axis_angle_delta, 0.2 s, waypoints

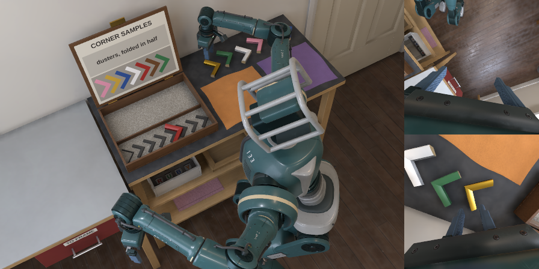R 385 -570 72, 1 1 -100, 21 98 1, 34. L 386 388 306, 0 0 -100, 0 100 0, 110. Base. Camera 39 806 1521, 17 -54 -83, -98 -19 -8

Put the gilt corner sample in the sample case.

right position: 0.1 0.0 -1.5; rotation: -0.95 -0.12 -0.28 0.1
left position: 0.0 0.0 0.0
